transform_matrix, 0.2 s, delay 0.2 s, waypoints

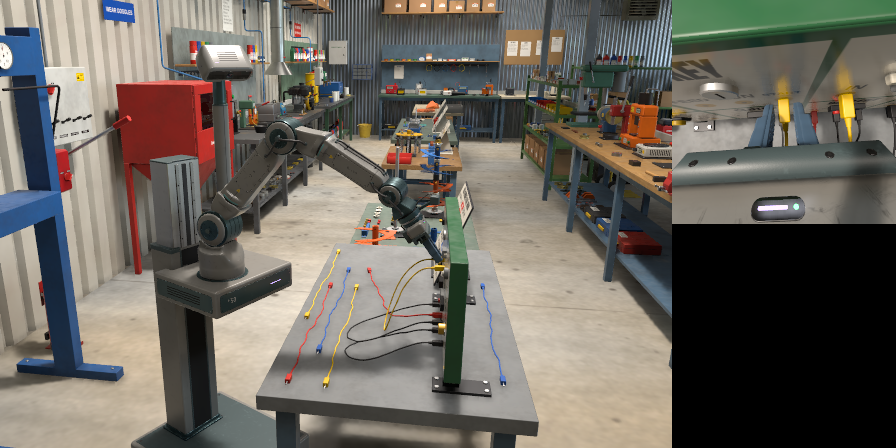R 714 223 233, 52 27 -81, 46 -89 0, 22. Base. Camera 1414 -1192 773, -58 77 -28, 80 60 0
matrix: 0.718 0.464 0.519 0.714 0.378 -0.886 0.269 0.223 0.585 0.003 -0.811 0.233; gripper: 0.022
base: 0.000 0.000 0.000

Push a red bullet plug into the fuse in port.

matrix: 0.722 0.470 0.509 0.701 0.385 -0.883 0.268 0.218 0.575 0.002 -0.818 0.244
